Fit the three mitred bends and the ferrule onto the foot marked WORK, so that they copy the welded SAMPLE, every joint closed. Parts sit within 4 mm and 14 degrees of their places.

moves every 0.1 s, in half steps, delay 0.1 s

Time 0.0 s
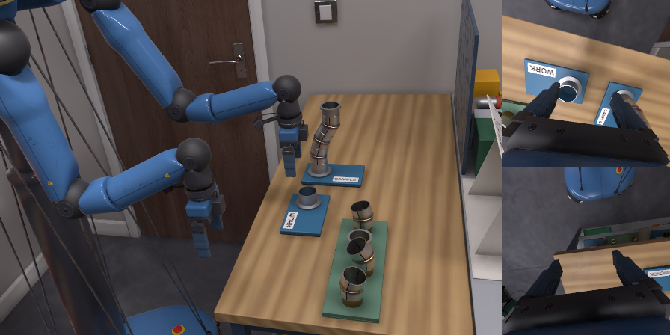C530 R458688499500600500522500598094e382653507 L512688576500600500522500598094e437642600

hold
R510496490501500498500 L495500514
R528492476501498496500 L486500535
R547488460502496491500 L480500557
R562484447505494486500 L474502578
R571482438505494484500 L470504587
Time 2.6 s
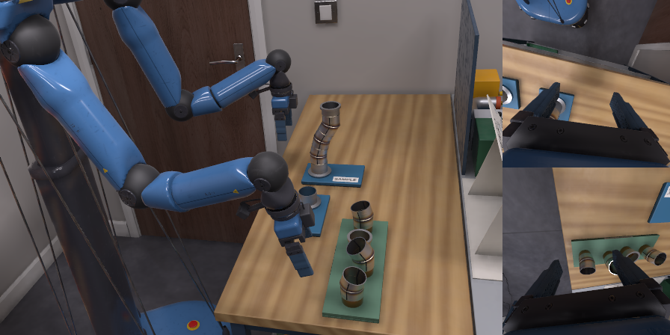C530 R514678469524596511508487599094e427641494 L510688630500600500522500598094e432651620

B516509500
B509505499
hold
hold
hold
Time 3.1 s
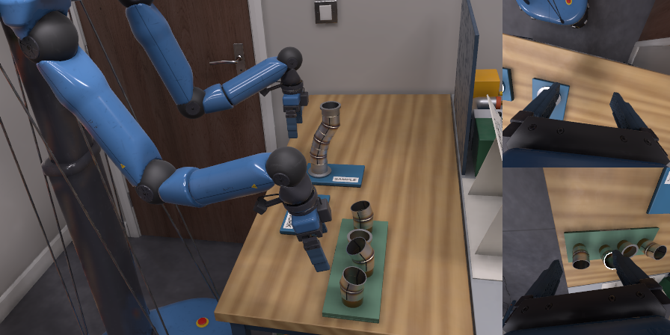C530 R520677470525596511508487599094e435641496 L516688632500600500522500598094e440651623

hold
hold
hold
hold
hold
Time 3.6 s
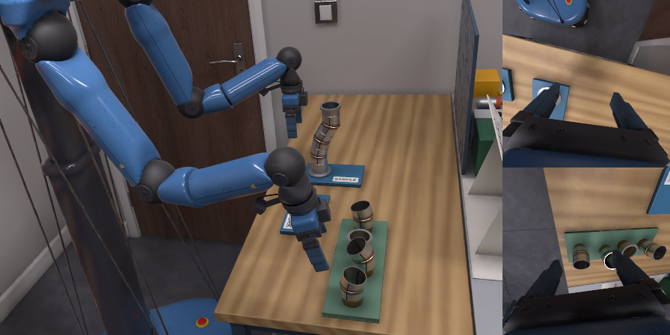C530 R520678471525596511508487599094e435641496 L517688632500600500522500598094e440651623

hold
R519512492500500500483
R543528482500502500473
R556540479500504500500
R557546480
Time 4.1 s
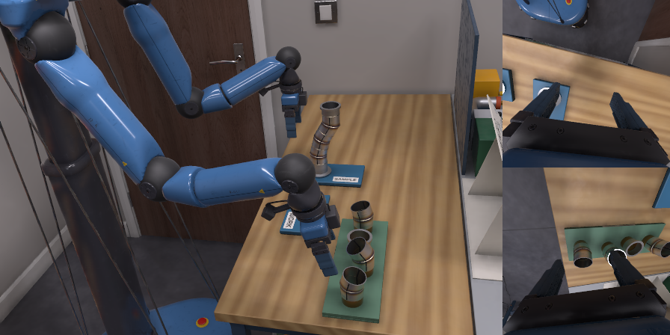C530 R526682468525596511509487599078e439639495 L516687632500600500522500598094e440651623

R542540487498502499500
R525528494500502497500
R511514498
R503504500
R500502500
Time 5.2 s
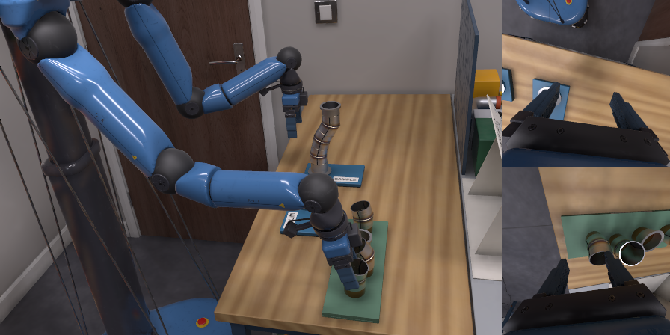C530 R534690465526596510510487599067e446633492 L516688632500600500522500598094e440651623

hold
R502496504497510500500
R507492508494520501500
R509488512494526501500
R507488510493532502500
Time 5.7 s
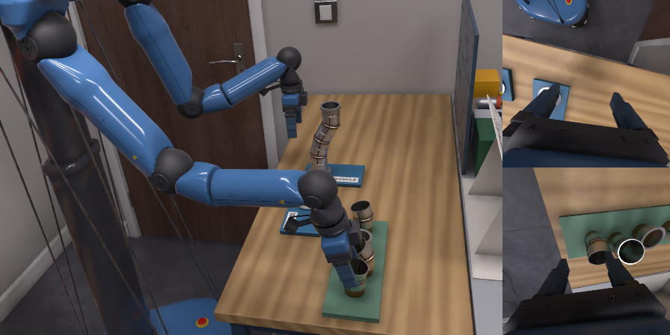C530 R535690466526596506517489598067e446634493 L516688632500600500522500598094e440651623

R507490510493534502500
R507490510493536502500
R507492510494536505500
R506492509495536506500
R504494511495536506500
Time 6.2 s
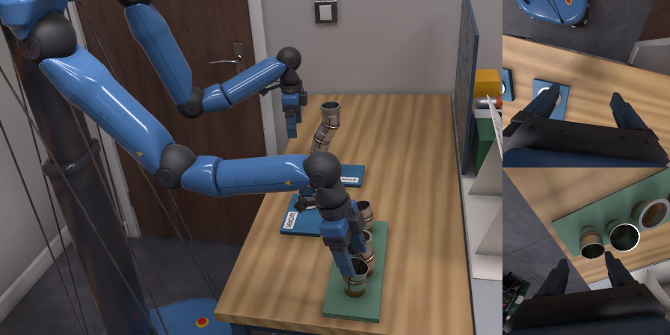C530 R537687469523597492548496587067e448633498 L516688632500600500522500598094e440651623

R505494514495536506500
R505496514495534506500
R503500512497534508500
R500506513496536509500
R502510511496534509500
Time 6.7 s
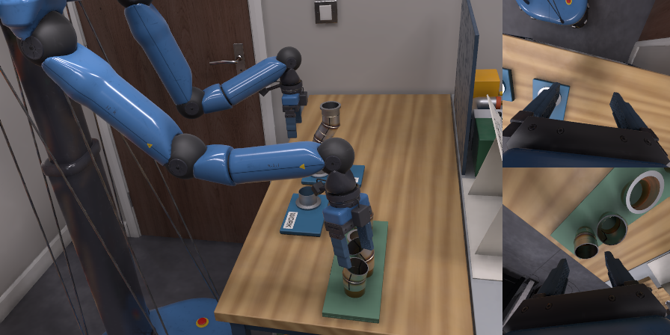C530 R538686473510598481577504563067e455628502 L516688632500600500522500598094e440651623

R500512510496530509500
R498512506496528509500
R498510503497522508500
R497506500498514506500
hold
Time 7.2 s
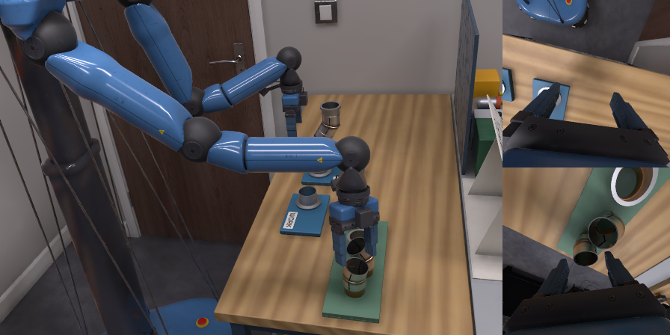C530 R538690474497597477590513541067e463620502 L516688632500600500522500598094e440651623

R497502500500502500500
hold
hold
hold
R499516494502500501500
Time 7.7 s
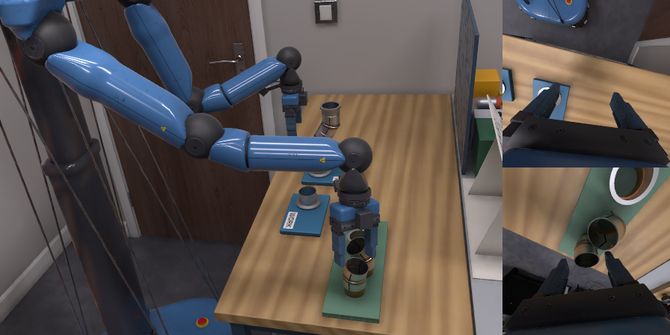C530 R538690474496597477591514539067e463620503 L516688632500600500522500598094e440651623

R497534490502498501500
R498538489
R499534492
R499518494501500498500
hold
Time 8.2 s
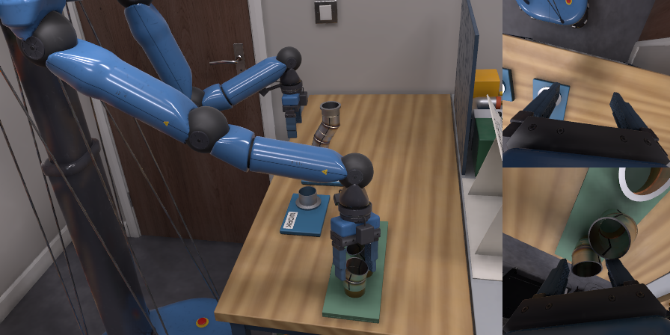C530 R538698472495597477591514540067e466615501 L516688632500600500522500598094e440651623

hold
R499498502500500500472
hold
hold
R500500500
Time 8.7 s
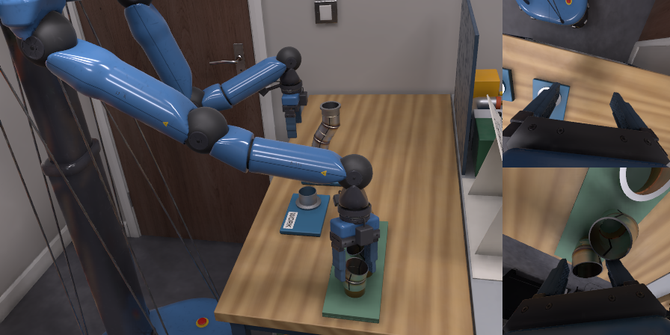C530 R537698472496597478591513540067e466616500 L516688632500600500522500598094e440651623

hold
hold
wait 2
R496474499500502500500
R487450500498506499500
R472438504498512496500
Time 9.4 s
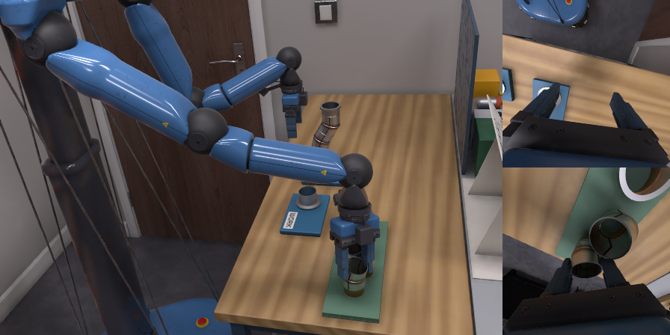C530 R537695472495597478591513539052e462621501 L516688632500600500522500598094e440651623

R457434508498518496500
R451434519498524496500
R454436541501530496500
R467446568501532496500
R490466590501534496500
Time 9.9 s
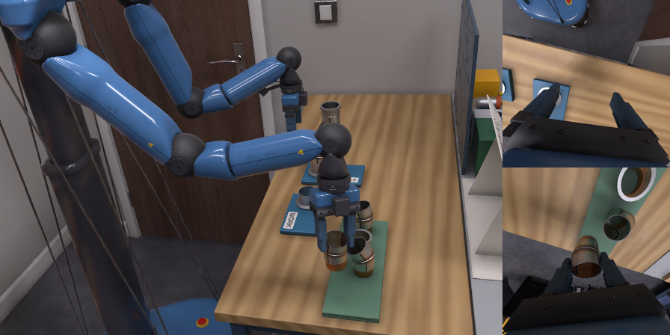C530 R526677479496598478598508518052e450633506 L516687632500600500522500598094e440651623

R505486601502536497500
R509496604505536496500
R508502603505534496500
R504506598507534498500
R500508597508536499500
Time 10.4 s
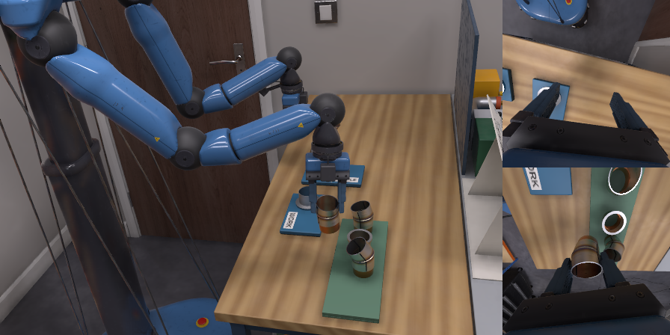C530 R527675507492598483599505485052e453631517 L516688632500600500522500598094e440651623

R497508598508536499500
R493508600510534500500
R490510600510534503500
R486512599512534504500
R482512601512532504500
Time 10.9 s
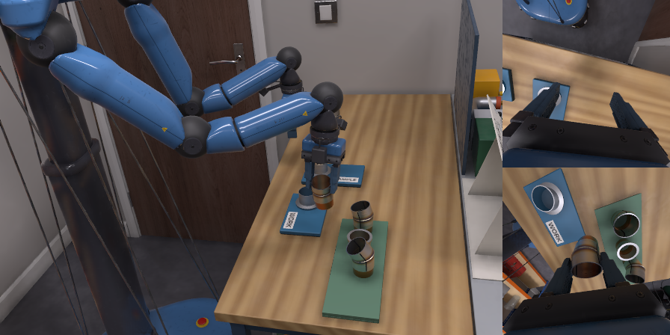C530 R526678531488599493590508457052e454629524 L516688632500600500522500598094e440651623

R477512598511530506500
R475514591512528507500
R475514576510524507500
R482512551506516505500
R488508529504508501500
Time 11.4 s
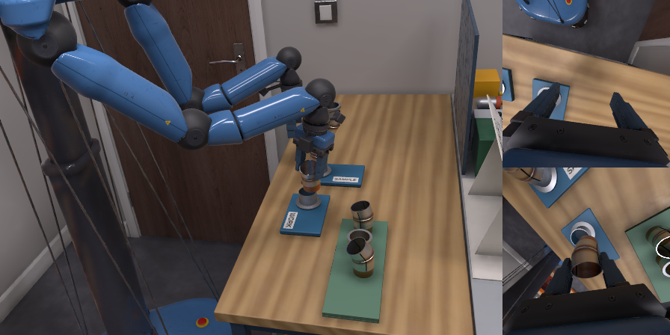C530 R520682557482598507574518435052e453629532 L516688632500600500522500598094e440651623

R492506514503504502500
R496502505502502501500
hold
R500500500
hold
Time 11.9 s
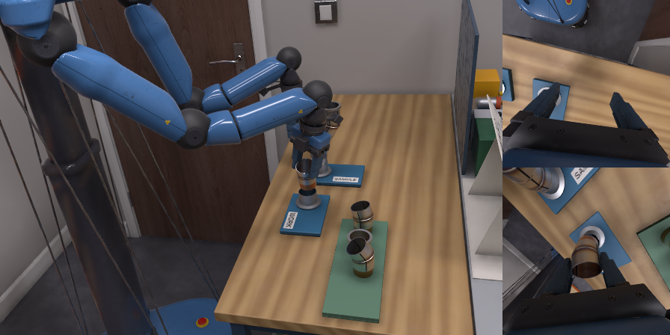C530 R519684561482598510571520432052e453629533 L516688632500600500522500598094e440651623

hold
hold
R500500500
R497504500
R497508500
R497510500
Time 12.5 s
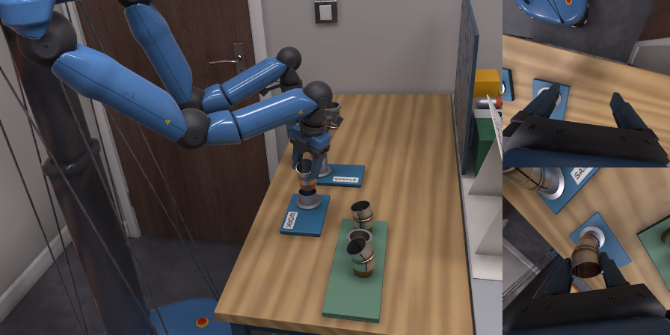C530 R519685561482598510571520432052e453629533 L516688632500600500522500598094e440651623

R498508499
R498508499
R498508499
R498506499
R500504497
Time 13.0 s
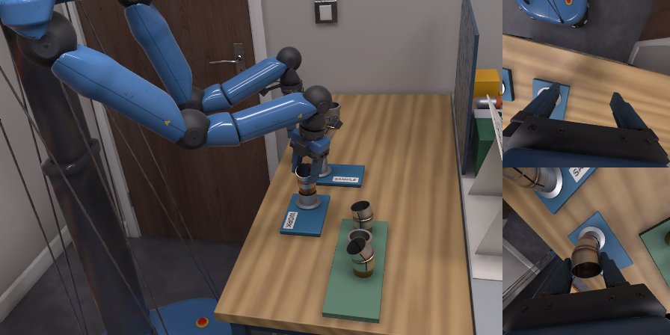C530 R518688561482598510571520432052e452630533 L516688632500600500522500598094e440651623

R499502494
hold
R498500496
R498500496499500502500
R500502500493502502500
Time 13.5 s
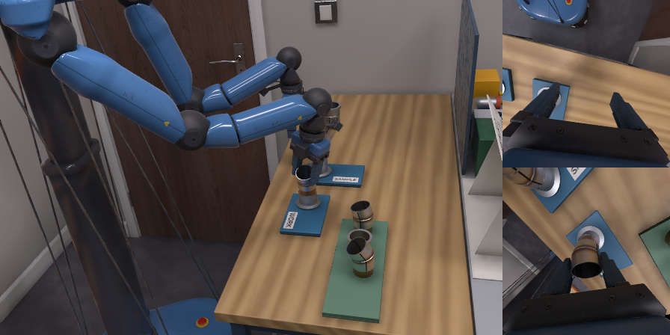C530 R518689560482598510571521432052e452630532 L516688632500600500522500598094e440651623

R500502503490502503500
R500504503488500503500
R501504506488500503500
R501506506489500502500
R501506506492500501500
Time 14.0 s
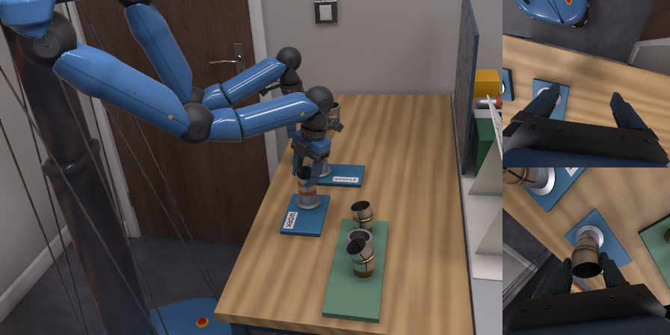C530 R518690561479598502570516430052e455627535 L516688632500600500522500598094e440651623

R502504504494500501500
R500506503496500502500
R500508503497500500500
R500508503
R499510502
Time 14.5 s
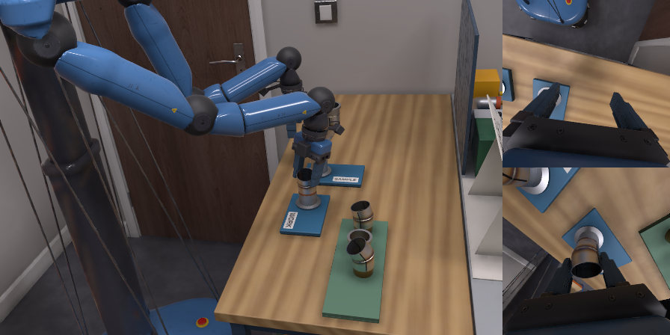C530 R518692562477597496570513429052e457623538 L516688632500600500522500598094e440651623

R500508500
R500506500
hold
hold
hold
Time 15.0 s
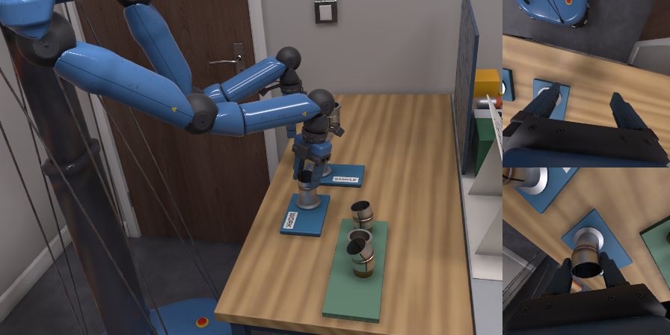C530 R518694562478597496570514430052e458623538 L516687632500600500522500598094e440651623

R499504502500500500514
R500500500
hold
hold
hold
hold
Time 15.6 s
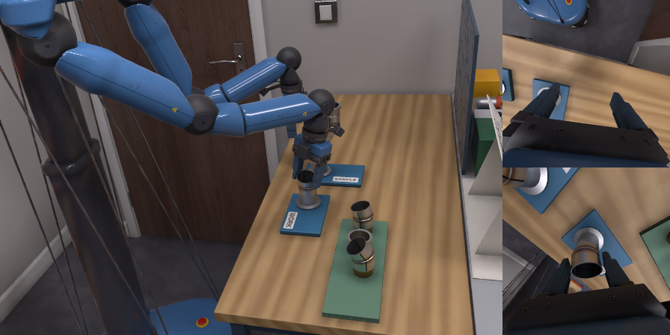C530 R519694562477597496570514430065e457623538 L516688632500600500522500598094e440651623

hold
R504476501
R513450500498500499500
R529438484499498492500
R545442463498496483505
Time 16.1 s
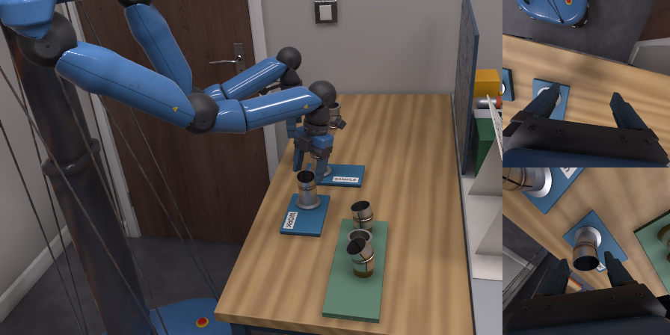C530 R521686562479598496570512430066e458622538 L516688632500600500522500598094e440651623

R557462440497496478500
R564488421496494472500
R567512413494494468497
R568528416495494466500
R562534424496494469500
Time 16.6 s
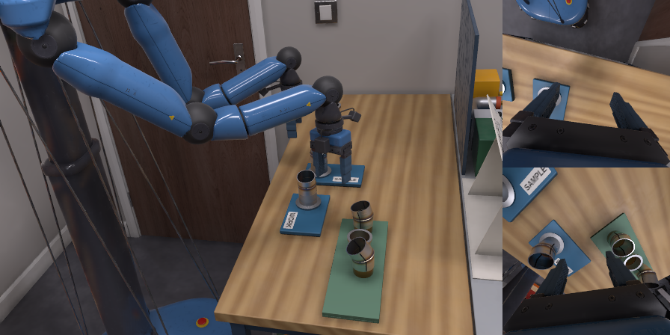C530 R537682543504600492574491433071e457625531 L516688632500600500522500598094e440651623

R555534433495494474507
R540528453494496481500
R524522471497498488500
R514512485499498492500
R505506494
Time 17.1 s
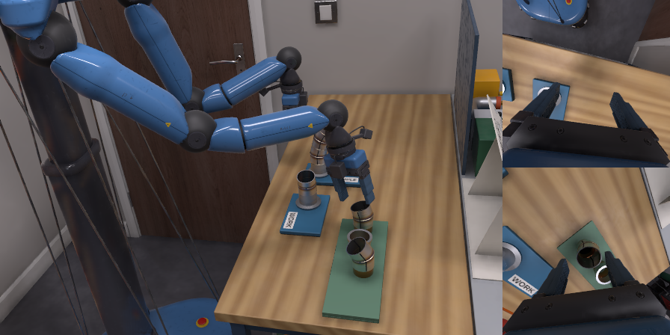C530 R549690529523597489573475437068e456627524 L516688632500600500522500598094e440651623

R501502498
R500502500
hold
hold
R505516496
R509532492501502498500
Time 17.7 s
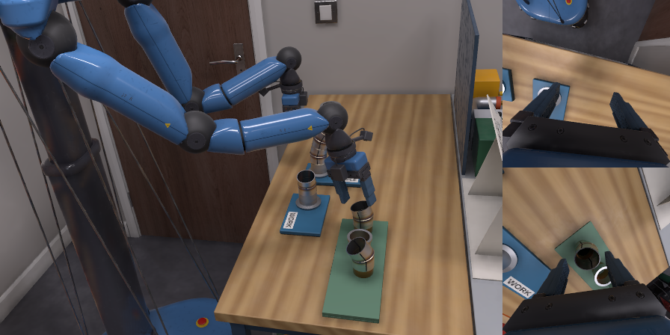C530 R549690528523597489573475437068e456627524 L516688632500600500522500598094e440651623

R509536492
R506532495
R504518498500500500500
hold
hold
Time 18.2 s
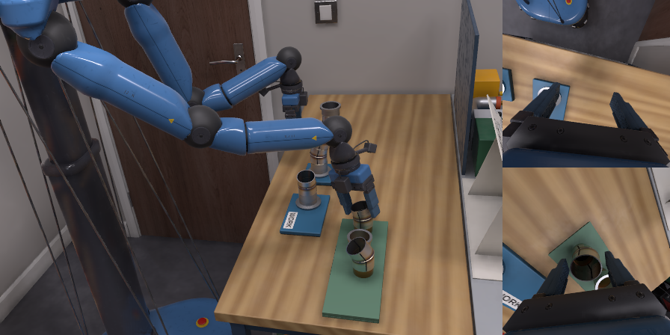C530 R551698527524597489573475436068e460624524 L516688632500600500522500598094e440651623

R499498502500500500471
hold
R500500500
hold
hold
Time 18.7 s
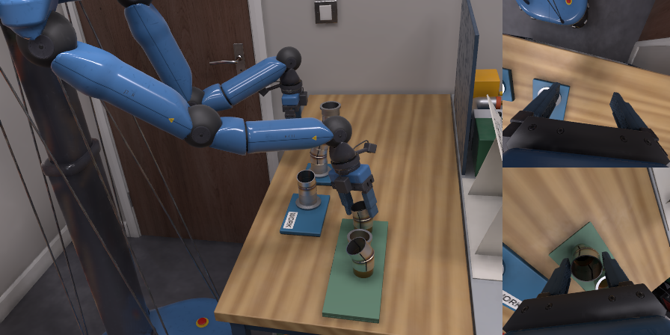C530 R551698527523597489573475436052e460624524 L516688632500600500522500598094e440651623

hold
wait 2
R500478500500494500500
R499456502500486500500
R500446503501476498500
R496446505503468500500
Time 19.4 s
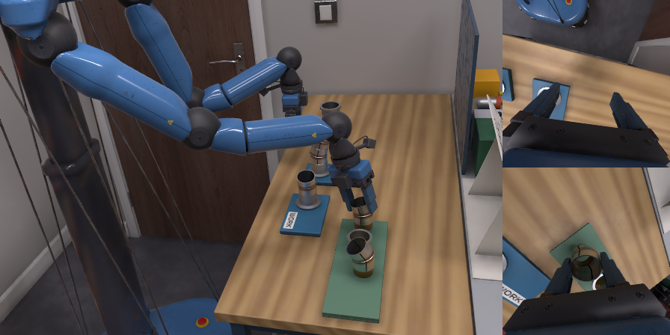C530 R551694527524597490576475440052e458626523 L516688632500600500522500598094e440651623

R491450508503466500500
R492454511501464498500
R488460513501464498500
R486462515501464498500
R484464515501464498500
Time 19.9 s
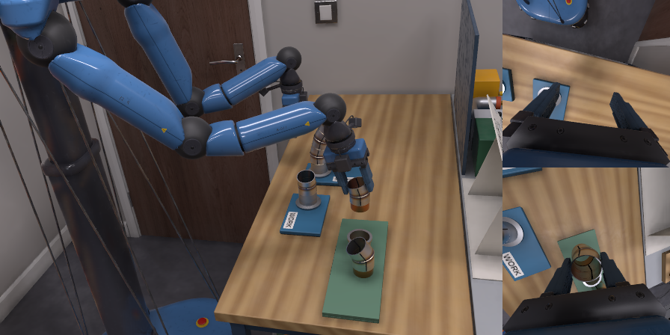C530 R549681530527596500591475467052e454630521 L516688632500600500522500598094e440651623

R480466517501464498500
R478468519500466497500
R477470520500466497500
R476474522501464498500
R475476524501464498500
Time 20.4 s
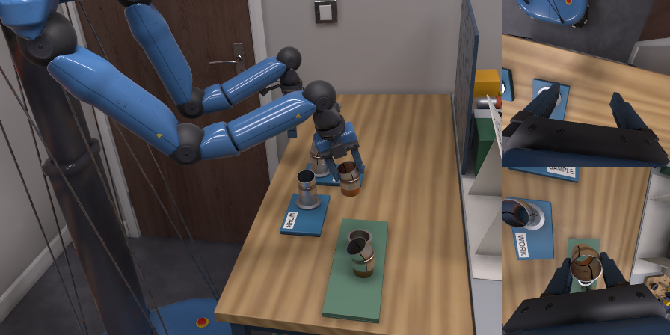C530 R543671535527596511596472503052e450634521 L516688632500600500522500598094e440651623

R473478522500464497500
R472482524500464497500
R470484527501466498500
R468488526501466498500
R467492528501464498500
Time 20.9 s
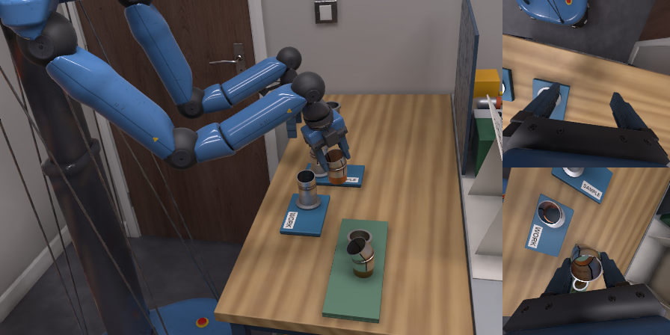C530 R536666541524595519590470532052e447636521 L516688632500600500522500598094e440651623

R466494529501464498500
R467498530500464497500
R466502529501464498500
R466504529502464497500
R463508530502466497500
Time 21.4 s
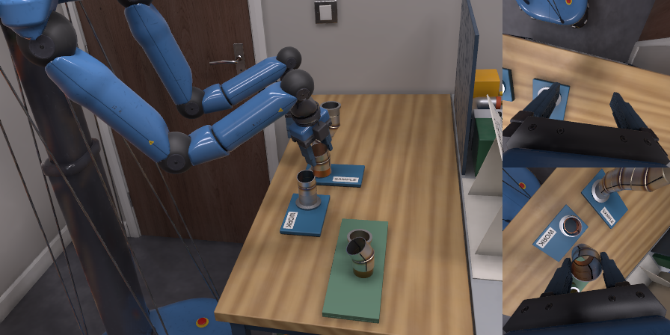C530 R526666550518594528570468563052e441639523 L516688632500600500522500598094e440651623

R464512528501468498500
R470514527504470498500
R477514520503478500500
R486512512501486498500
R494506508501492498500
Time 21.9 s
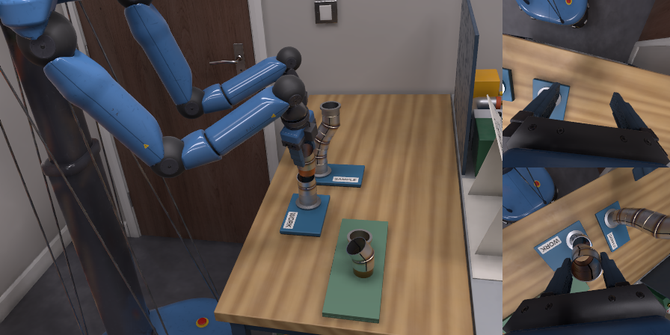C530 R519669557512593534552465578052e438641523 L516688632500600500522500598094e440651623

R498502503
R499500502500498500500
hold
hold
hold
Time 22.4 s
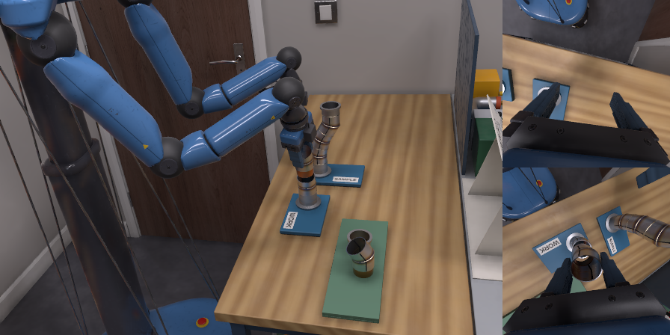C530 R518671558511593534548465580052e437642524 L516688632500600500522500598094e440651623

hold
R498500499
R498504499
R499506502502500501500
R499506502
R499506502
R499508502499502502500
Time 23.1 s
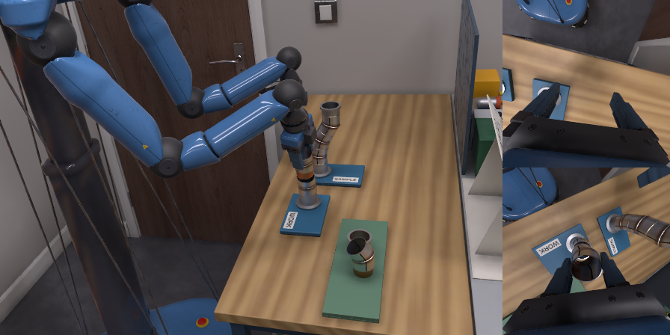C530 R518672558510593535548465580052e437642524 L516688632500600500522500598094e440651623

R499508502
R499506502
R499506504
R499504504
R500502503
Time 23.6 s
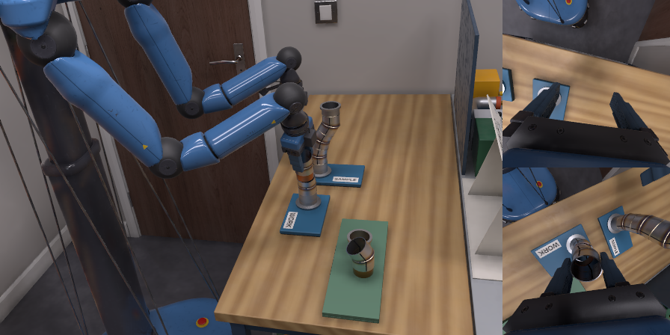C530 R518675559510593534549465580052e437642524 L516688632500600500522500598094e440651623

R500500503
R501500506503500500500
R501500506
R500500503503500500500
R500500500507500498500
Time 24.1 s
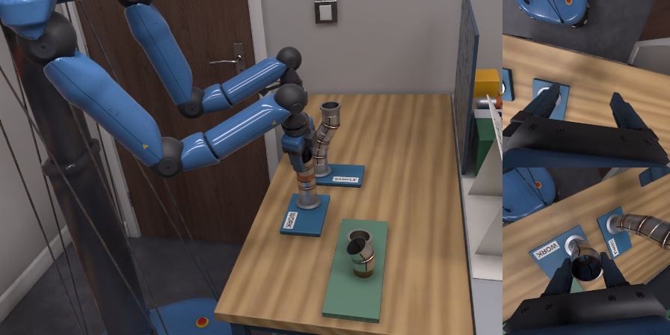C530 R518675560510593536549464579052e437642524 L516688632500600500522500598094e440651623

R498502499510500497500
R498504496512500497500
R498506496512500497500
R498508496510500497500
R498508496508500499500
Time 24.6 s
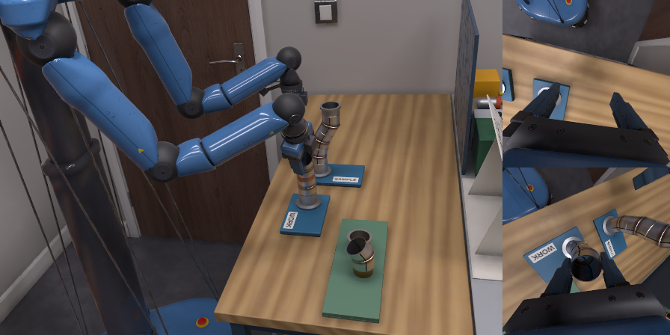C530 R518677559512589544548456576052e434644522 L516688632500600500522500598094e440651623

R498508499507500498500
R498508499504500498500
R500508500504500498500
R499510502503500500500
R499510502
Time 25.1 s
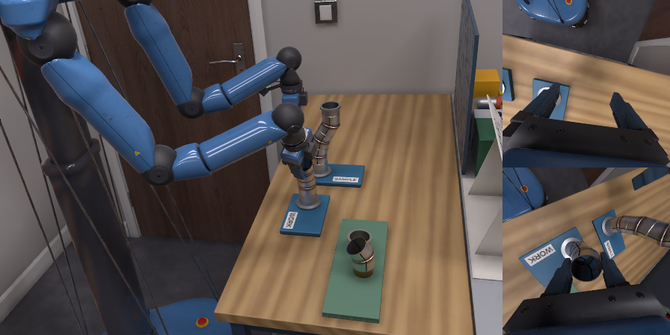C530 R518680559514586549547451573052e432645520 L516688632500600500522500598094e440651623

R500508503
R500506503
hold
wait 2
R499504502500500500515
R500502500500500500514
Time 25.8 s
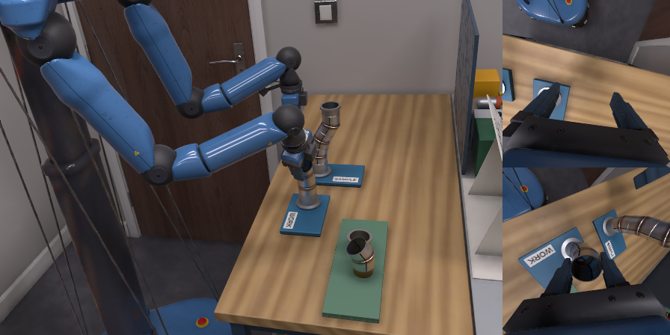C530 R518681559514586548547451573052e432645520 L516688632500600500522500598094e440651623

hold
hold
hold
R498498499
hold
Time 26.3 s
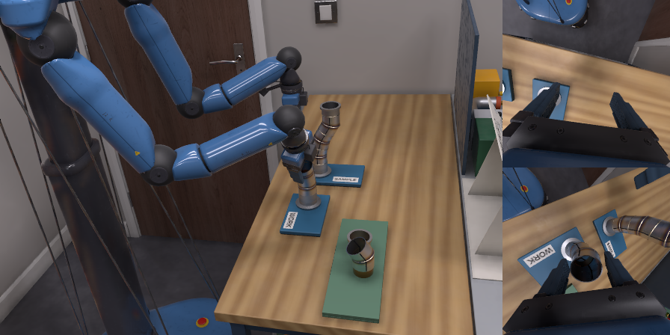C530 R518681559514586549547451573066e432645520 L516688632500600500522500598094e440651623

hold
hold
R497478488
R496460472
R503470445496500502500
R515490419489500504504
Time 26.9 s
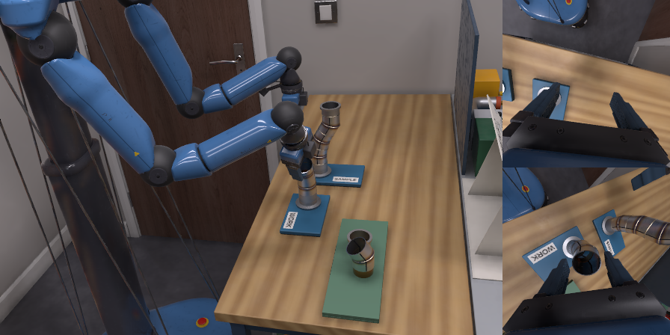C530 R518676556514586548548451573066e432645519 L516688632500600500522500598094e440651623

R526506405485502506500
R531514398484504505500
R533518395482504504500
R535520396483504500500
R534520398485506496500
